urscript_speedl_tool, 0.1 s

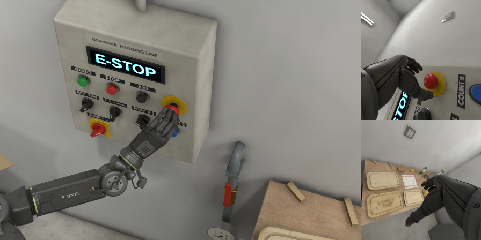R 216 1018 430, 0 100 0, 90 0 43, 81, tips 13 -10 103, 18 89 104, 3 90 105, -11 90 102, -24 88 86. L -22 1182 945, 33 0 94, -67 71 23, 58, tips 13 -2 104, 18 -73 105, 3 -74 105, -10 -75 102, -24 -79 90. Camera 2459, 1 78 62, 100 -1 0

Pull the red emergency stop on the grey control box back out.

speedl(in_tool([0.000, 0.000, 0.000, 0.00, 0.00, 0.00]), a=5) # right
rq_move(0) # right
set_thumb([0.000, 0.000, 0.000]) # right
set_index([0.000, 0.000, 0.000]) # right
set_middle([0.000, 0.000, 0.000]) # right
set_ring([0.000, 0.000, 0.000]) # right
set_little([0.000, 0.000, 0.000]) # right
speedl(in_tool([0.006, 0.003, 0.071, 0.00, 0.00, 0.00]), a=5) # left
rq_move(139) # left
set_thumb([0.000, -0.045, -0.001]) # left
set_index([0.000, 0.047, 0.000]) # left
set_middle([0.000, 0.045, 0.000]) # left
set_ring([0.000, 0.045, 0.000]) # left
set_little([-0.001, 0.053, 0.002]) # left
